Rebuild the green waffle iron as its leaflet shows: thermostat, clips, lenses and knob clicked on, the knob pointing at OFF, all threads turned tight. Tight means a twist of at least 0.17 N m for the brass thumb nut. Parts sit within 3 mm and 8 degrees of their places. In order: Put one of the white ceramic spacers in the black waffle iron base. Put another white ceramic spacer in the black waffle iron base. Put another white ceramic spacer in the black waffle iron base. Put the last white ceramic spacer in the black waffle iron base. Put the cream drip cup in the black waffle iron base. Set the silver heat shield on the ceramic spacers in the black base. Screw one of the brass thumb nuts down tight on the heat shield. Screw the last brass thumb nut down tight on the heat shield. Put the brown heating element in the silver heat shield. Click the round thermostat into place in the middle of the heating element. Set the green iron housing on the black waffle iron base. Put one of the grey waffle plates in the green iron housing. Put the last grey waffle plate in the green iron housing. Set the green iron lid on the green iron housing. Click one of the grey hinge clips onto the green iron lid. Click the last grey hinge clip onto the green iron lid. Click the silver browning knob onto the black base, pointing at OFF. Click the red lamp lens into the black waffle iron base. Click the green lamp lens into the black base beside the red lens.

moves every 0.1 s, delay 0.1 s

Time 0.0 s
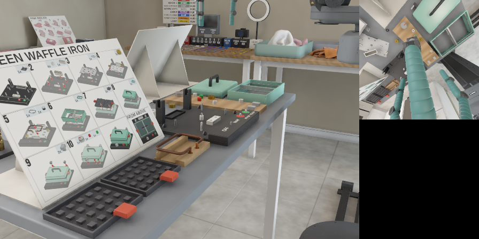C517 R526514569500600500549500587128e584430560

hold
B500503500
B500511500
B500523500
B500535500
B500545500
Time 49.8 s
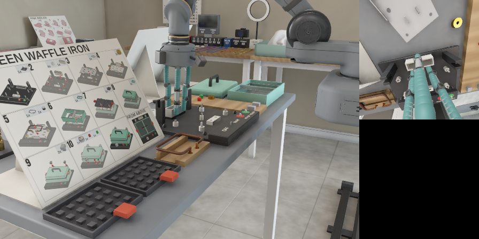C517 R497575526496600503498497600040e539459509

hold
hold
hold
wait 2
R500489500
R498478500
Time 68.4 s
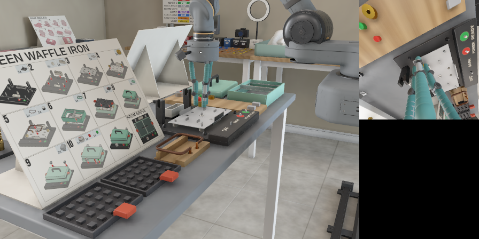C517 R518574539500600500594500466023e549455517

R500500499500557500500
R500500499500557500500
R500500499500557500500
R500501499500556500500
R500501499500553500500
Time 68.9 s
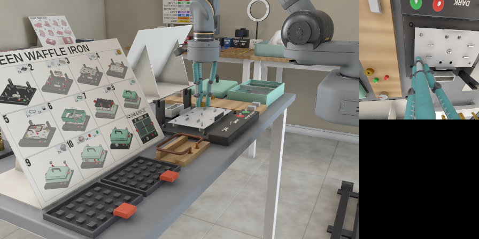C517 R518574539500600500527500404023e548455514

R500500499500533500500
R500500499500512500500
hold
hold
R500501499500500499510
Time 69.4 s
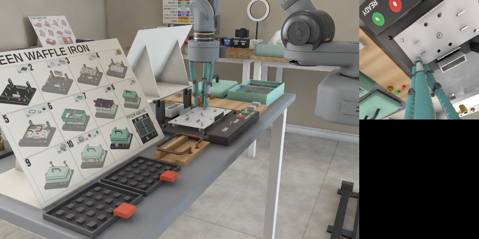C517 R518574539499600500467500406023e548456512

R500501499500500500506
hold
hold
R500499501500497500500
R500497501500484500500
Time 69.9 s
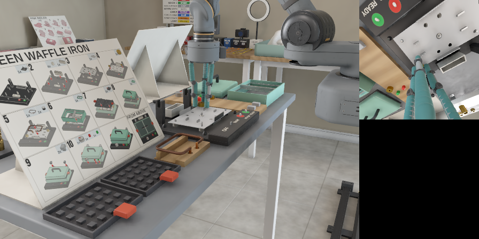C517 R518574539499600500467500406030e548456512

R500495501500468500500
R500496500500455500500
R500498500500447500500
R499500500500445500500
R500500500499444500500
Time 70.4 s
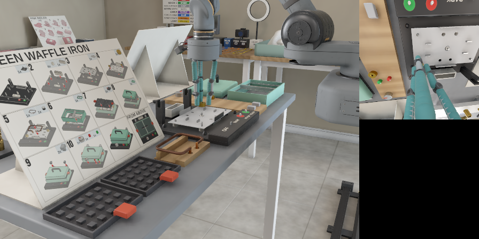C517 R518573539500600500518500402030e549455513

R500500500499444500500
R500500501500444500500
R500501500500444500500
R500500500500444500500
R500500500499444500500
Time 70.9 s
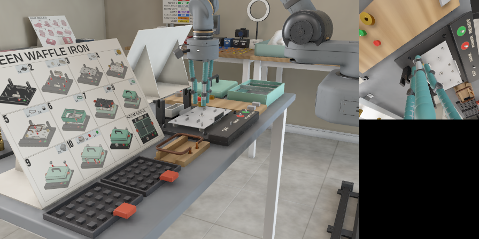C517 R518573539500600500597500476030e549454516

R500500500499445500500
R500500501499445500500
R500500500500444500500
R500500500500444500500
R500500500499444500500
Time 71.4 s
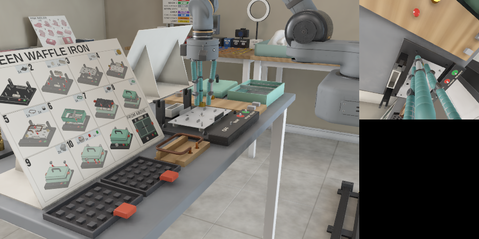C517 R518573539501600500570499571030e551454518

R500500501499444500500
R500500501499444500500
R500500500500444500500
R500500500500444500500
R500500500499445500500
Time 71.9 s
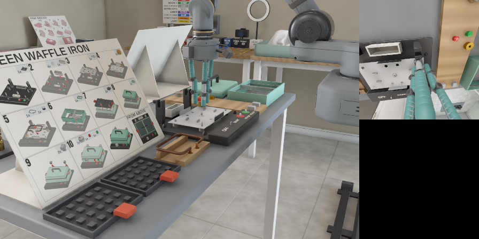C517 R518573539500600501474499597030e552454520

R500500500499445500500
R500500500500444500500
R500500500500445500500
R500502500499451500500
R500505500499460500489
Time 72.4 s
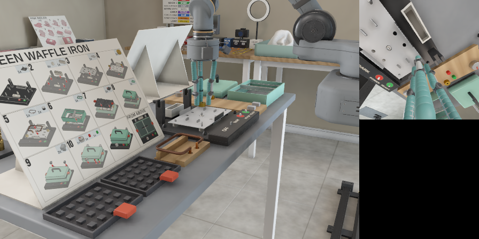C517 R518573539500600501404500527030e554455522

R500504500500476500500
hold
hold
R500500501500504500500
R500500501500524500494
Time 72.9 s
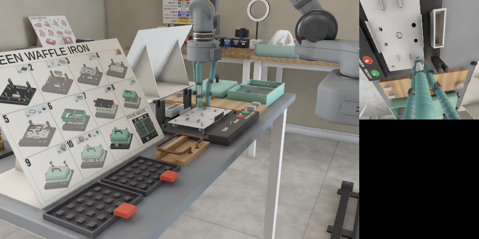C517 R518574539500600500401500489023e554456523

R500500501500545500500
R500500501500555500500
R500500501500556500500
R500500500501557500500
R500500500501557500500
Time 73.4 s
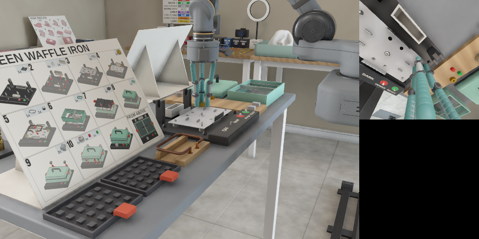C517 R518574539500600500420500560023e553455522

R500500500500557500500
R500500500500557500500
R500500500500557500500
R500500500500557500500
R500500500500557500500
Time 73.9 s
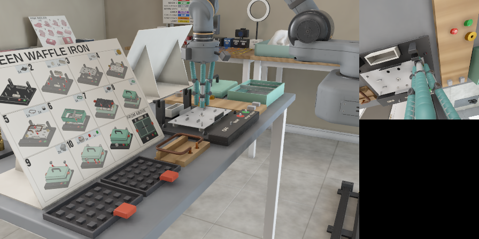C517 R518574539500600500513500599023e551455520

R500500500500556500500
R500500500500556500500
R500500500500557500500
R500500500500557500500
R500500500500557500500
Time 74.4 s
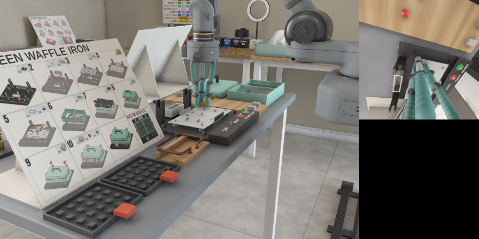C517 R518574539500600500593500538023e550455518

R500500500500557499500
R500500500500557499500
R500500500500556500500
R500500500501556500500
R500500500500557499500
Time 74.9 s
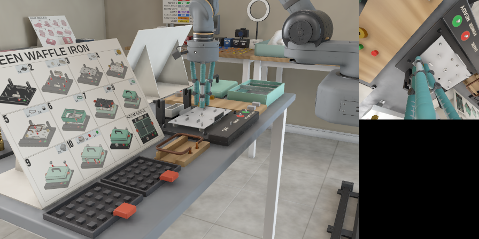C517 R518574539500600499578500438023e549455516

R500500500500557500500
R500500500501557500500
R500500500500557499500
R500500500500557499500
R500500500500553500500e500500498
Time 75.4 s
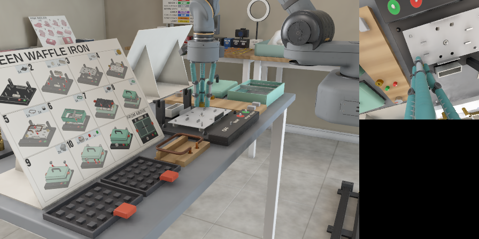C517 R518574539500600500495500400023e548456513

R500500500500533500500
R500500500500512500500
hold
hold
R500500500500500500510
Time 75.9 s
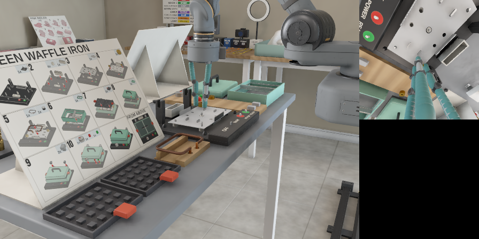C517 R518574539499600500438499421023e548456512

R500500500500500500506
hold
hold
R500499500500497500500
R500497500500482500500
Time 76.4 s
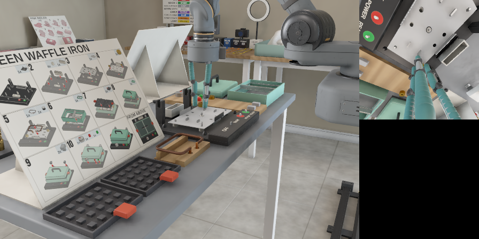C517 R518574539499600500438499421029e548456512

R500496500500465500500
R500497500500452500500
R500499500500445500500
R500500500500441500500
R500500500500441500500
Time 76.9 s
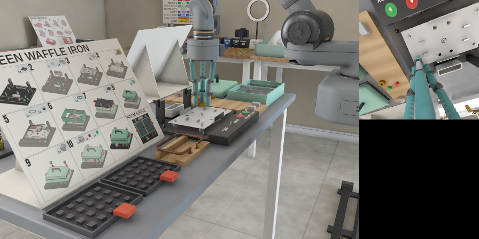C517 R518573539500600500489500401029e548455513

R500500500500441500500
R500500500499441500500
R500500501499441500500
R500500501499441500500
R500500500500441501500
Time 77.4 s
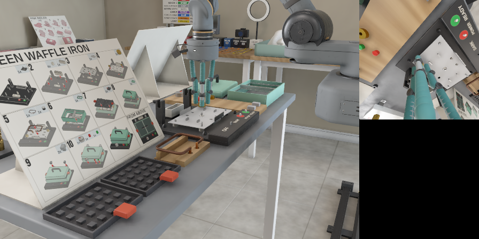C517 R518573539501600500589499455029e549454516

R500500500499441501500
R500500500499441500500
R500501500500441500500
R500500500500441500500
R500500500499441500500
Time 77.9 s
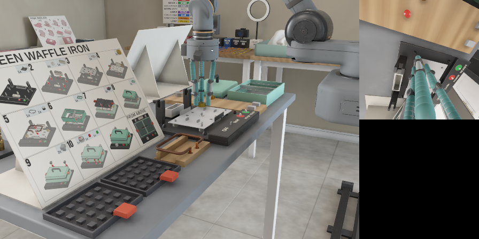C517 R518573539500600500581500559029e551454518

R500500500499441500500
R500500500500441500500
R500500500500441500500
R500500500499441500500
R500500501499441500500
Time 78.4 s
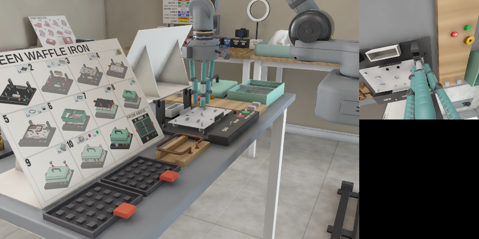C517 R518573539500600501484499599029e552454520

R500500501500441500500
R500500500500441500500
R500500500500442500500
R500502500499447500500
R500504500499456500489
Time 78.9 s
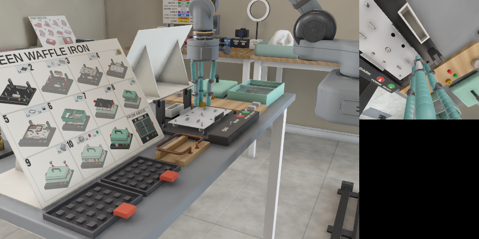C517 R518573539500600501405500532029e554455522

R500504500500474500500
hold
hold
R500501501500504501500
R500501501500524500494
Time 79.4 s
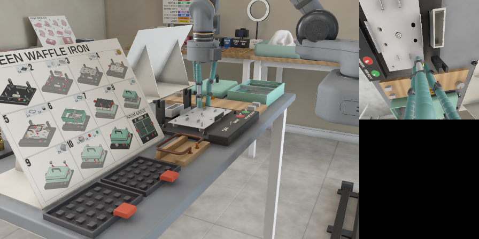C517 R518574539500600500400500490024e554456523

R500501501500545500500
R499501501500555500500
R499501501500557500500
R500501501500557500500
R500501501500558500500
